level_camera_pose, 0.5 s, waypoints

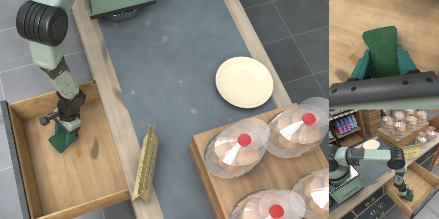R -310 1314 438, -25 90 -34, -71 7 70, 50. Camera 2013, 4 92 39, 100 -5 0
R422828360475590466429507570050

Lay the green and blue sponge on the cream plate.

R431823347475590466429506570048
